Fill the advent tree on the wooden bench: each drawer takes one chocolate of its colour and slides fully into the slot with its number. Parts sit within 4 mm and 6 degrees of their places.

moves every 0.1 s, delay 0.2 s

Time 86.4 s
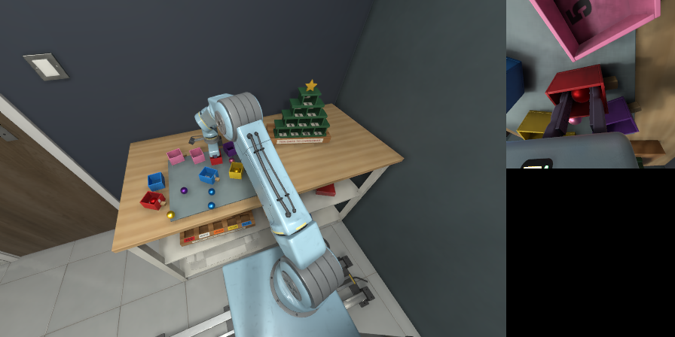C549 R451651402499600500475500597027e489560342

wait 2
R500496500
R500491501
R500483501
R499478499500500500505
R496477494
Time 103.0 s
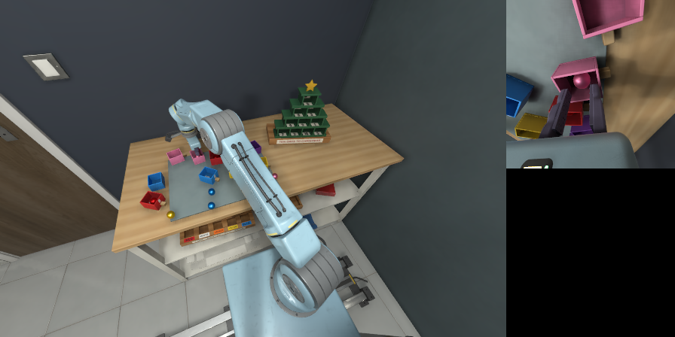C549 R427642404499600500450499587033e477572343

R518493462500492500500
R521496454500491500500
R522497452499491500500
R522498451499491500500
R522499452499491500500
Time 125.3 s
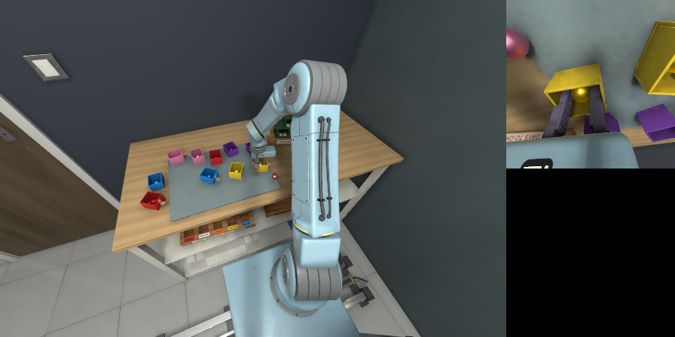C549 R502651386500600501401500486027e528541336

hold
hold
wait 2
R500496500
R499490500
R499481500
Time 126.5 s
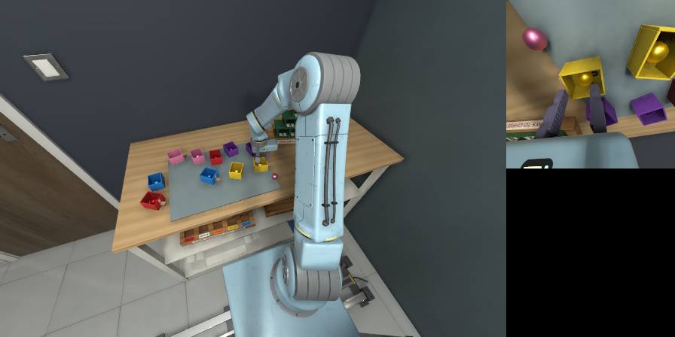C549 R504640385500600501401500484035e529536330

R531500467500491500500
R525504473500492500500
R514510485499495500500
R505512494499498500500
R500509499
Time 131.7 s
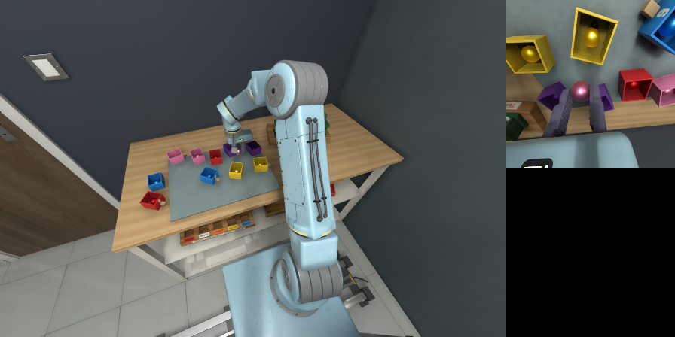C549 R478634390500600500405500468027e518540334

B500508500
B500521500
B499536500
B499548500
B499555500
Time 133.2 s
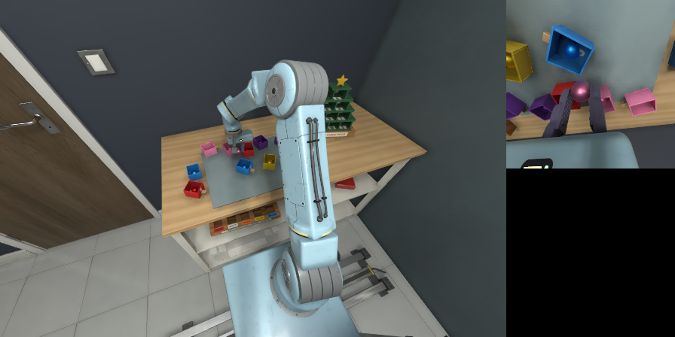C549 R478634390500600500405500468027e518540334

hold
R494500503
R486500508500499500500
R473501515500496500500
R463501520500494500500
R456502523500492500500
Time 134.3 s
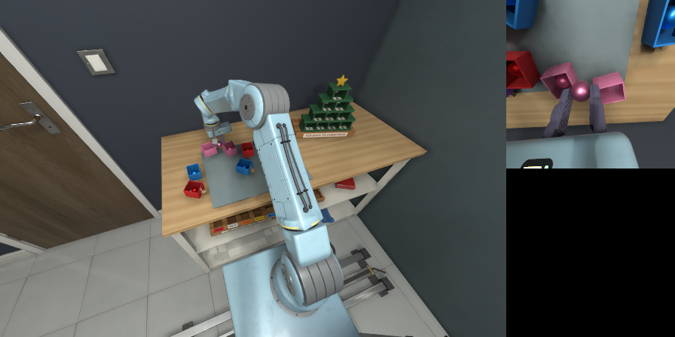C549 R452634404500600499411499454027e502557346

R482510510501497501500
R493512504
R499508501500499500500
hold
R500500500
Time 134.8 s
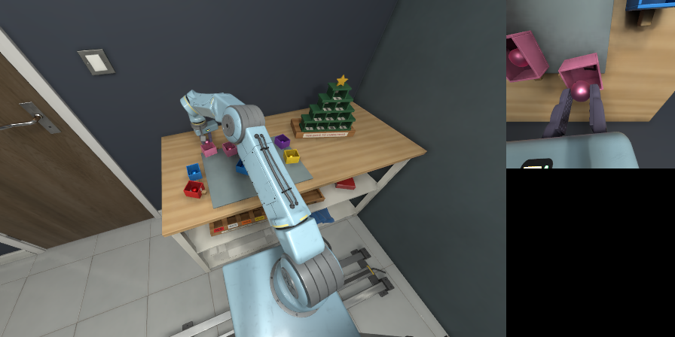C549 R438638411500600500415499447027e491571352

hold
hold
hold
R500504500
R499509500
R499515500501501500500
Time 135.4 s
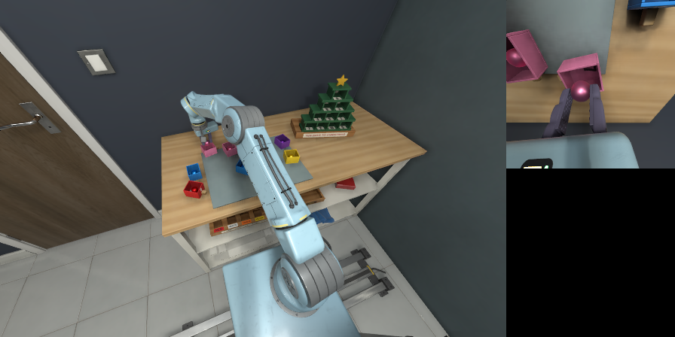C549 R438640412500600500416499446027e491572352

R500518500
R500517500
R500514500
R500510500
R500507500
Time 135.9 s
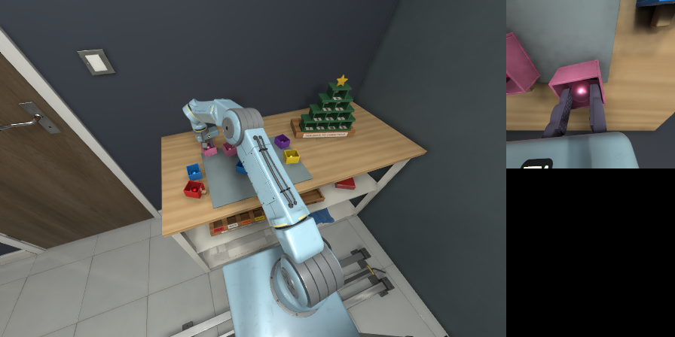C549 R438648412500600500415500447027e490574353

hold
R500501500500499500510
R500500500500499500503
R500500500
hold
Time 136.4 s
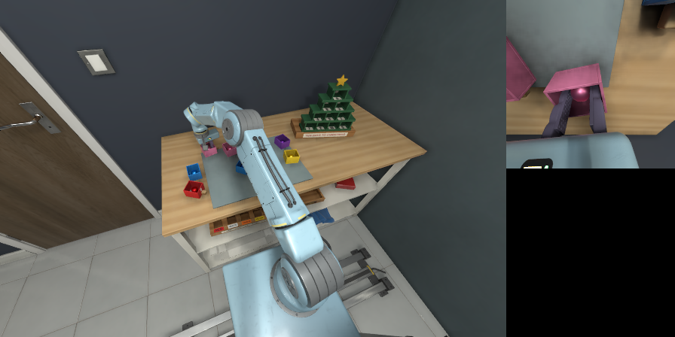C549 R438650412500600500416500446032e490575354

hold
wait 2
R500496500
R500492500
R500484500
R500479499
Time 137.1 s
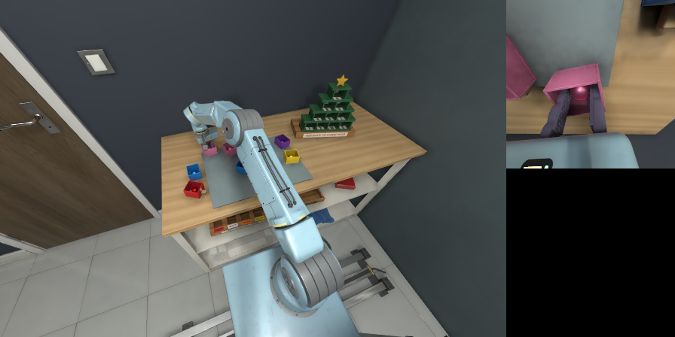C549 R438649412500600500416500446030e490575353

R502477498
R507479496500500500491
R518484491
R529488485e527469492
R535490482e532468490
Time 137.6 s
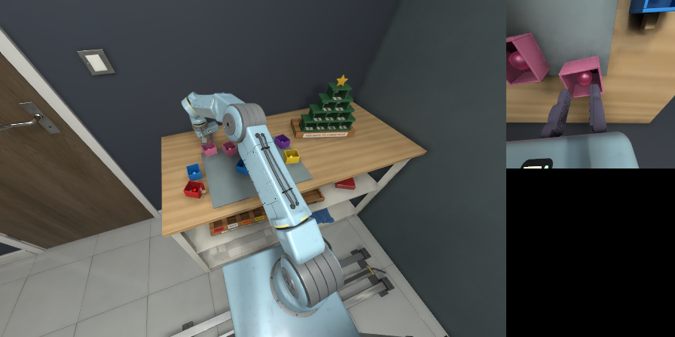C549 R440639410499600501416500446027e492569351

R535493483
R526496486
R516497492
R507499496
hold
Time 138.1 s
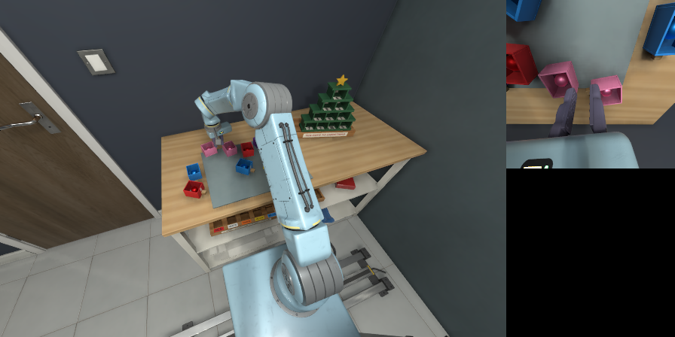C549 R456635402499600501416500446021e505554345

hold
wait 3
B500502500
B500510500
B500522500
B499534500
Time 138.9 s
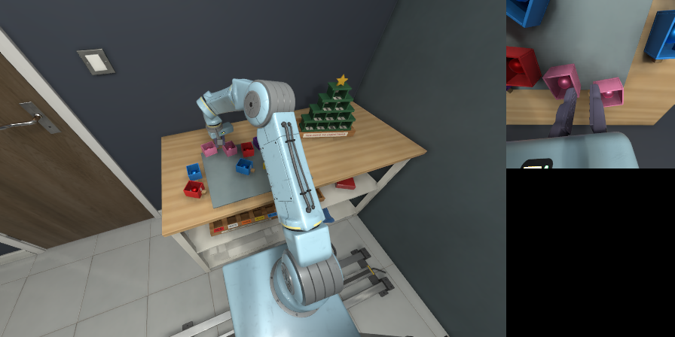C549 R457635401500600501416500446021e507553345

B499544500
B499553501
B499558501
B499562500
B499564500
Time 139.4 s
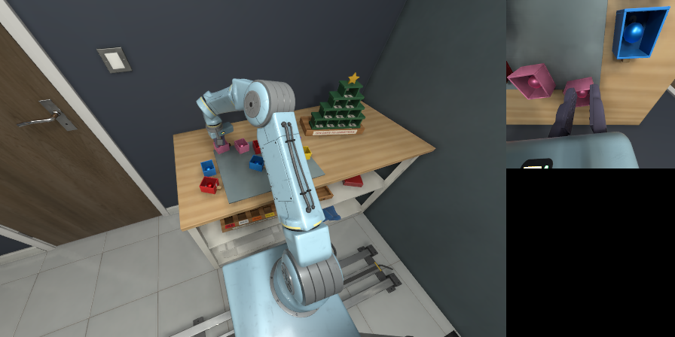C549 R457635401499600500416500446021e507553344

B499562500
B499560501
B499554501
B500547500
B500538500
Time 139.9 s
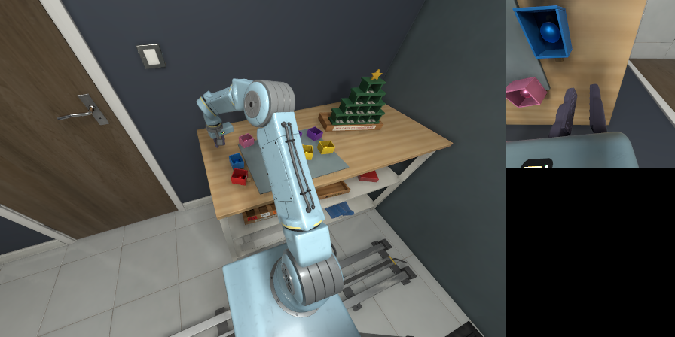C549 R457635401500600501416500446021e504553344

B499528500
B499516500
hold
hold
hold
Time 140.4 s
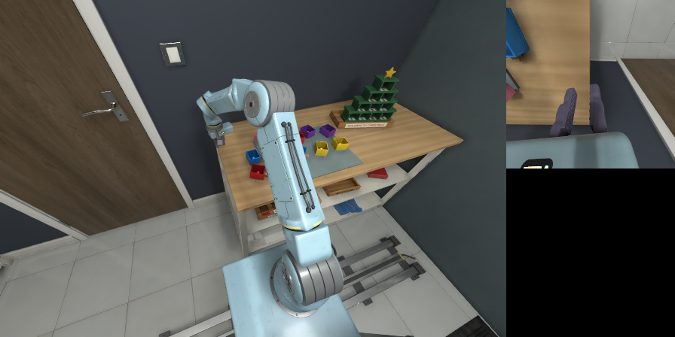C549 R457635402500600501416500446021e507553345

hold
hold
R506500497
R513501493500498501500
R525500488501493504500
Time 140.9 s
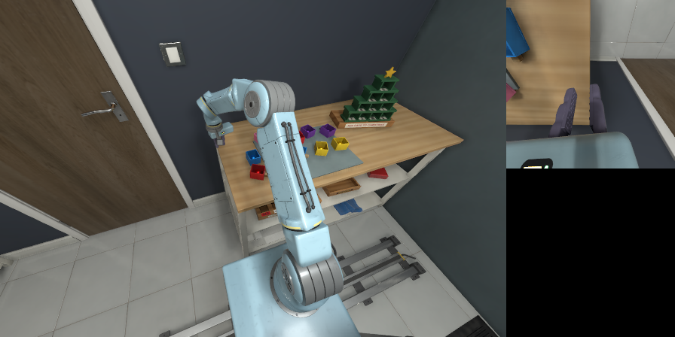C549 R457635401500600501416500446021e507553345

R534501483502488508500
R541501479503484510500
R544501477504481511500
R545501477505481511500
R544501478506481511500e548484479
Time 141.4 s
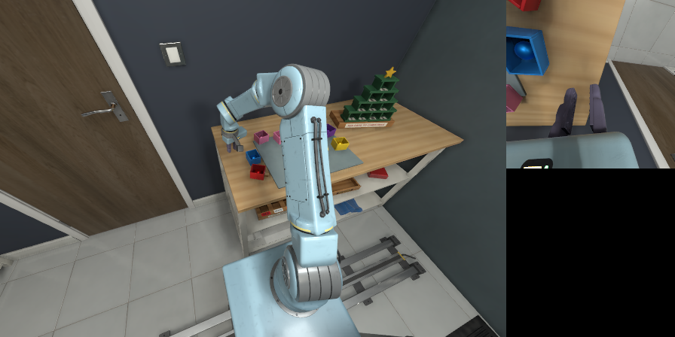C549 R474635393488599503428493431021e522544339

R543501478507481511500e542486476
R544502478508482511500e540489476
R543503479508482511500e541493478
R542503480508483510500e543497480
R539505481508485509500e544502483
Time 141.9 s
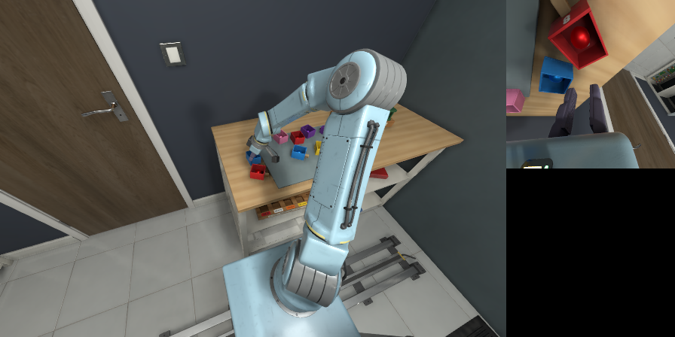C549 R497636381466594508458492410021e547535327

R533507484507488507500e543507487
R522510489504492504500
R509511496502496502500
R502509500
R501505500
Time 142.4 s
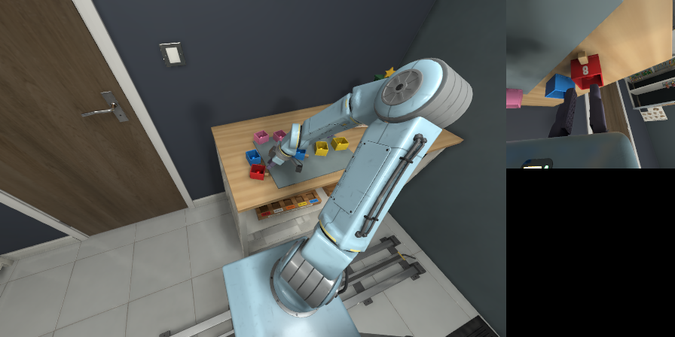C549 R514640373453588509479499402021e568537320

hold
hold
hold
R499507499
R498515498500501500500
R497523499
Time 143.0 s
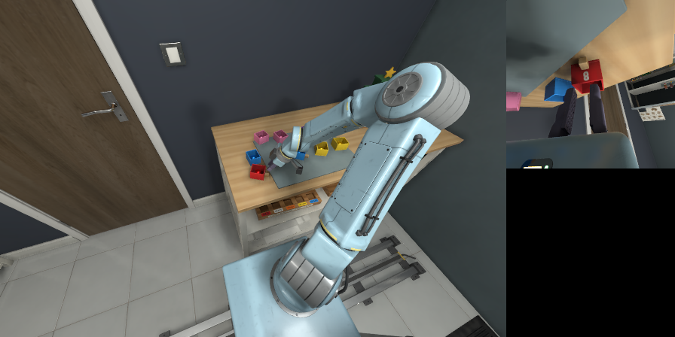C549 R514642373452587509480500402021e570539321

R498526500
R498523500
R499517500
R499510501
R500504502
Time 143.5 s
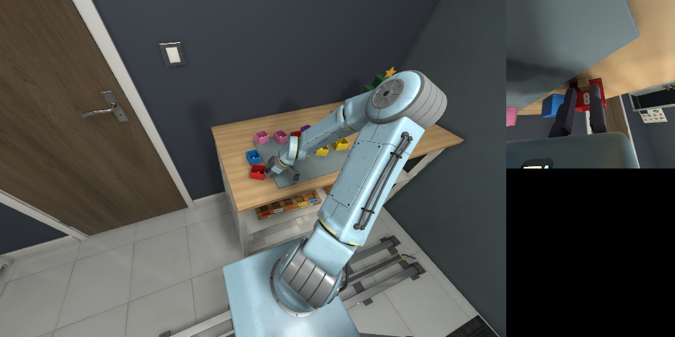C549 R513652373452587510479499402021e571545329

hold
hold
R500500500500500500479
hold
hold
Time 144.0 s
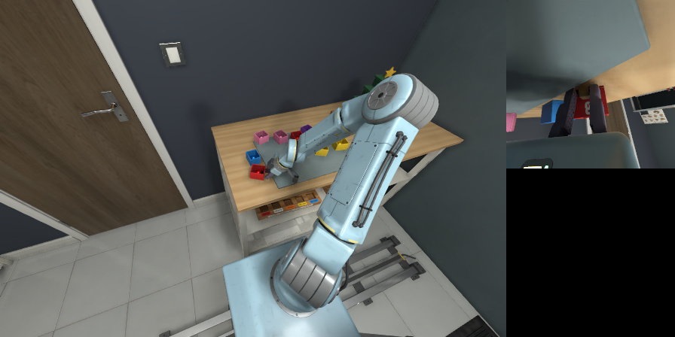C549 R513656373453587510479500402021e571547331

hold
hold
hold
R500495500
R500489500
R500480500501500499500
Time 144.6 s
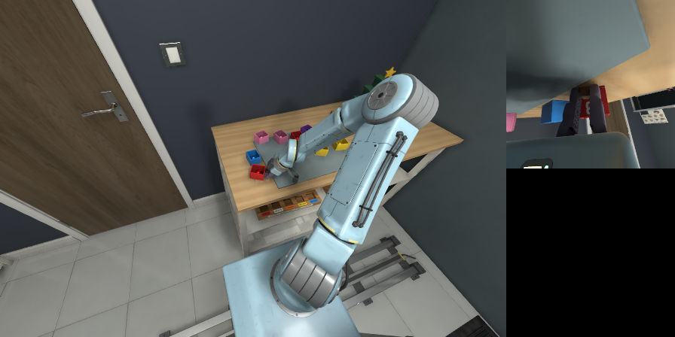C549 R513656373453587510479500402014e571547331

R502474501502501499500
R512472506502503500500
R525473512502507500500
R535474517501513500500
R542473519500517500500
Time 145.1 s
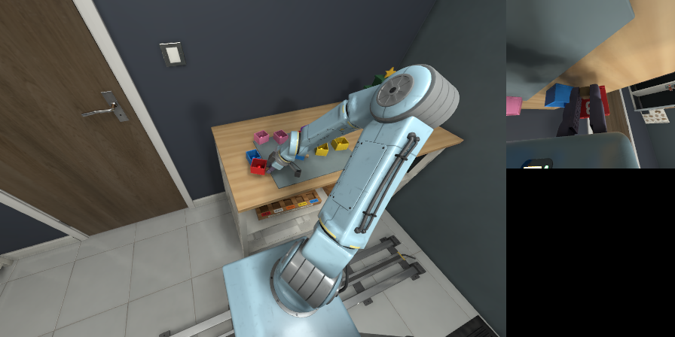C549 R514647373454588512478502402014e570540323

R545473521499519501500
R546473522499520501500
R545474522499520501500
R544474521499520501500
R545475521500520502500
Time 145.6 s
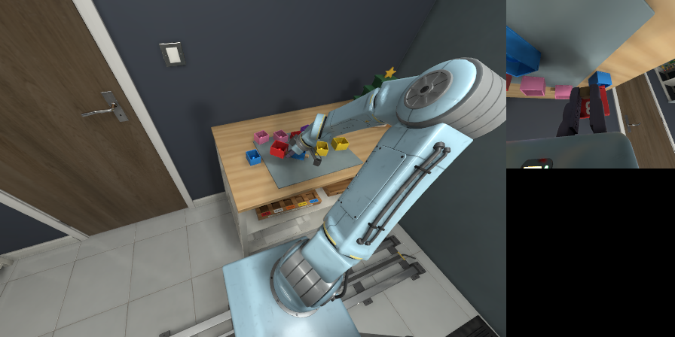C549 R534632383458587525452502412014e572534310

R545475521500520502500
R545475521500519502500
R544474521501519501500
R546474522501520501500
R544475521501520501500
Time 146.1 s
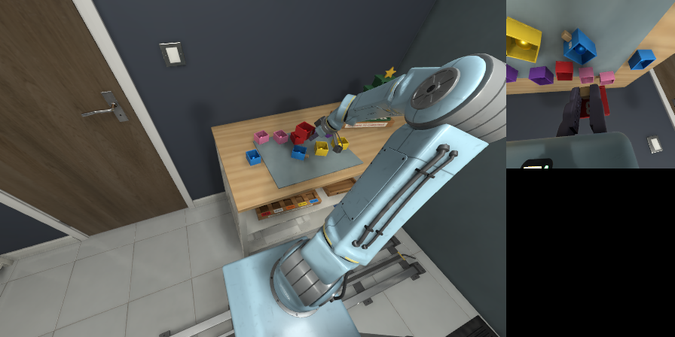C549 R561617396468586539421498439014e571532306

R545476522500520500500
R544476521500519499500
R542476521499517498500
R538478518499513498500
R529484514499507499500
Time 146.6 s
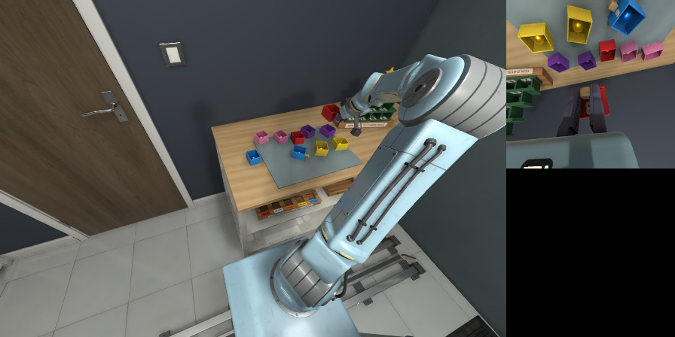C549 R586603407484586549404498472014e570533309

R519490509499503500500
R508494504499501500500
hold
hold
R500500500
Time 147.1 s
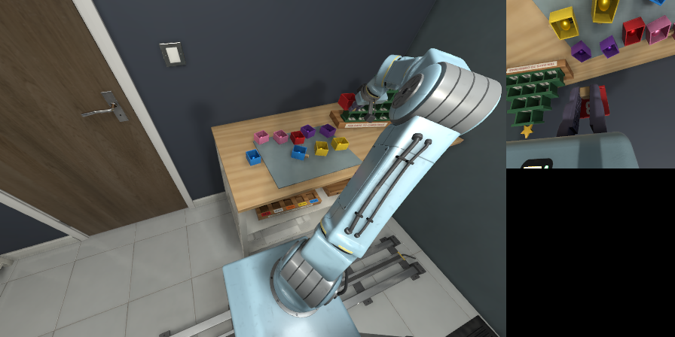C549 R599595414491587548401499484014e572537315

B500499500
B500493500
B501483500
B501471500
B500461500
B500452500
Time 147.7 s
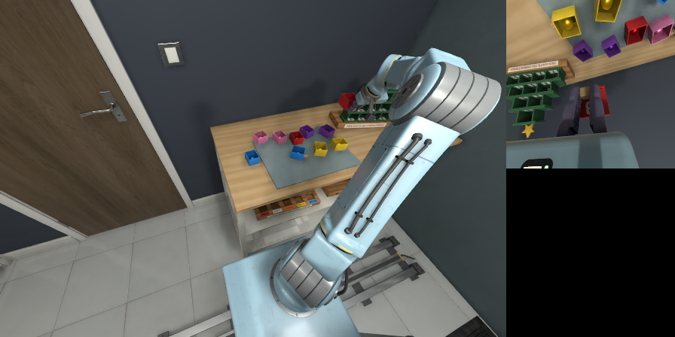C549 R599595414492587548401499484014e574537316

B501445500
B501438500
B501436500
B501437500
B501439500
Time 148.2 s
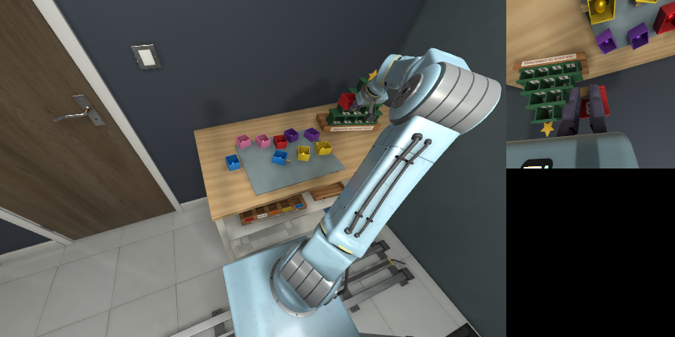C549 R599595414492587548401499484014e572537315

B501442500
B501449499
B501459499
B500468500
B500480500
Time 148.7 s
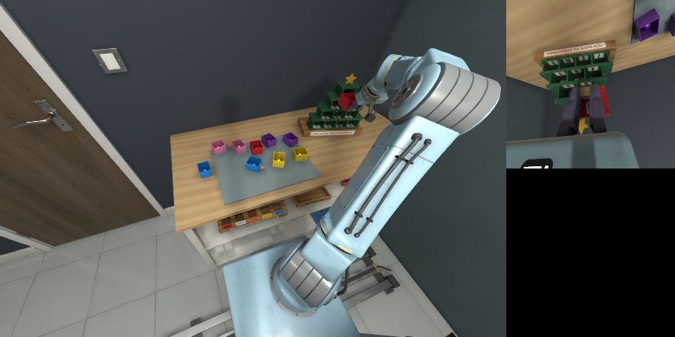C549 R599595414491587548401499484014e574537316

B500491500
hold
hold
hold
hold
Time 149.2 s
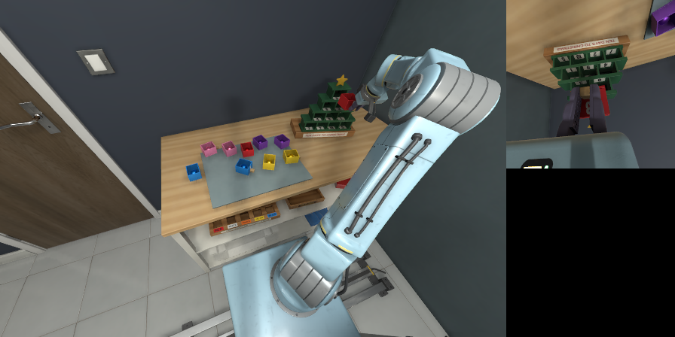C549 R599595414491587548401499484014e572537315

hold
hold
R500500505500501500500
R499500510500503501500
R498500515500505501500
R499500516501506500500
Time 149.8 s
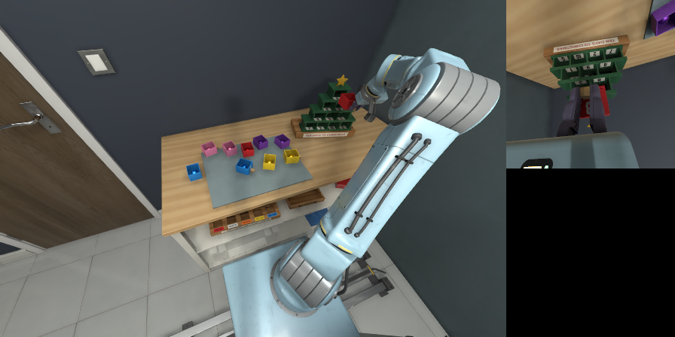C549 R599595414492587548401499485014e572537316

R499500515500505499500
R500500512500504499500
R500500507500502499500
R500500502
hold
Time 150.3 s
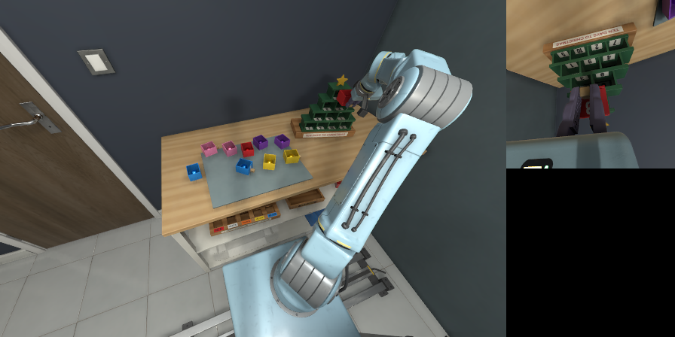C549 R599595422496587549400499494014e571540322

hold
hold
R498506499
R495512497499500501500
R492517496498500501500
R490521495498501501500
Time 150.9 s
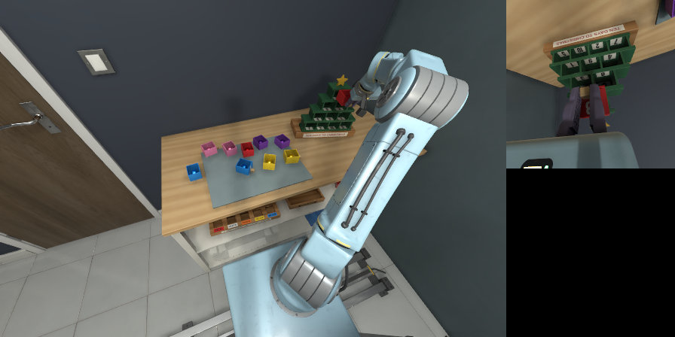C549 R598596422497587549400499494014e571540323

R489524495
R490524495
R490524498502500500500
R490522502502500499500
R494514509502500499500
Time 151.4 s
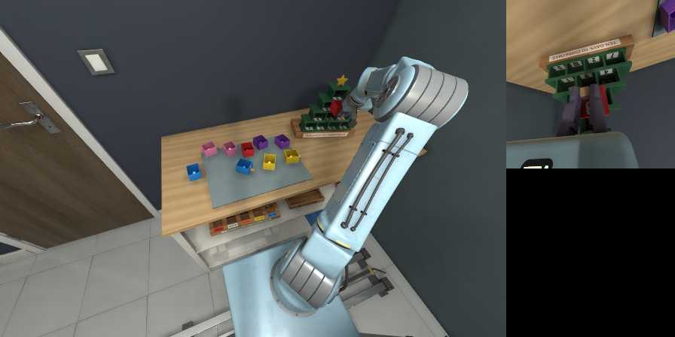C549 R593607420496588547400498495014e570539322

R497505515501500499500
R499500512
R500499507
R501500503
R500501503
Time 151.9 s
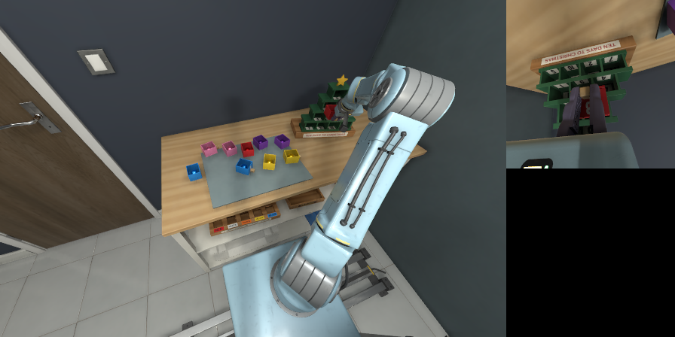C549 R590613424497587549400499495014e569542326

hold
hold
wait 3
R500499501
R500499503
R500499505500500499500
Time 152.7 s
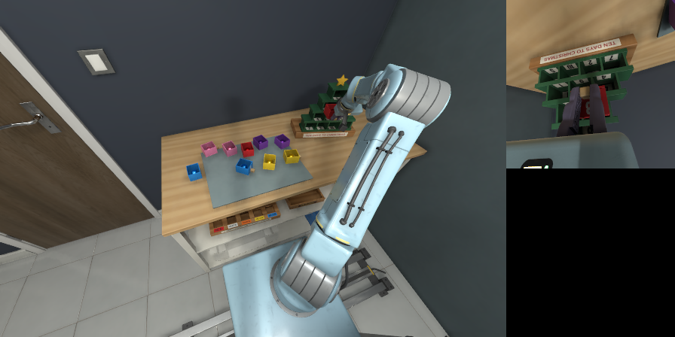C549 R590613426497587549400499495014e569543327

R500499506
R500499506
R500500506
R499500506
R499500505
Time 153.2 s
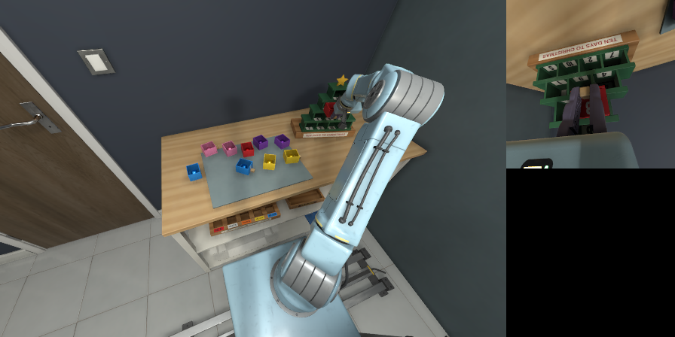C549 R591613429498587549400500495014e569544329

hold
R501500500
hold
hold
R500500505
R499500511
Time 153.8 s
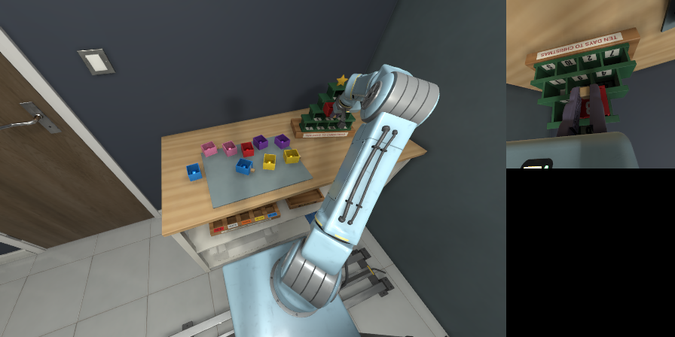C549 R590613430498587549400500495014e569545331

R499500517
R499500520
R499500521
R499500519
R499500515
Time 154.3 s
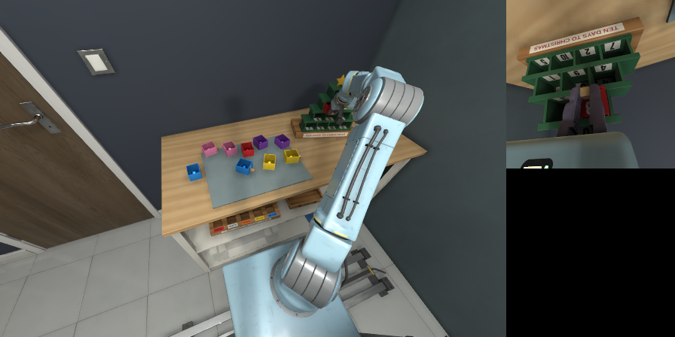C549 R590613438498587549400500495014e569549336

R499500511
R500500507
R500500504
hold
hold
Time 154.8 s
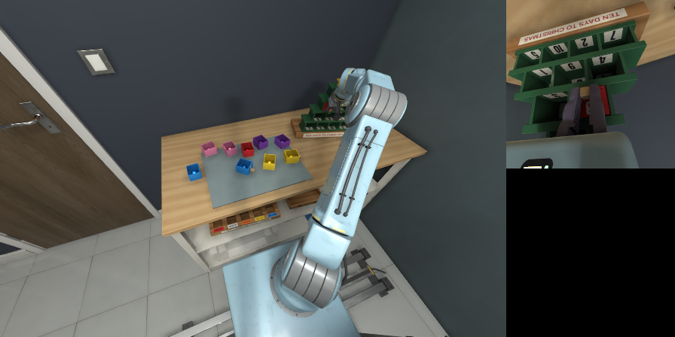C549 R590613444498587549400500495014e568555342

hold
R500500501
hold
R500500502
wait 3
R500500501500501500510
R500500501500501500507
hold
hold
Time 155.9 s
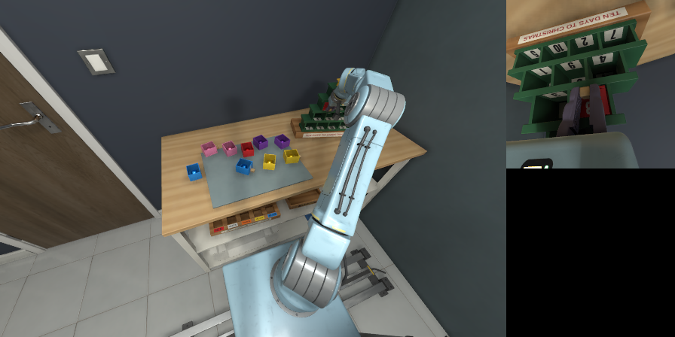C549 R590613445498587549400500495014e568556343

R499500500
hold
R498500498
R499500494
R500498487
R501497478
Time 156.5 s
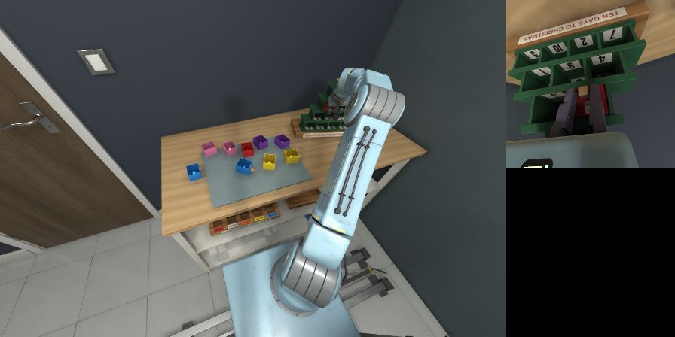C549 R589613445498587549400500496021e568555342

R493499477499504502500
R478504483496510505500
R466508490493517508500
R462509494491525511500
R462509495490531512500
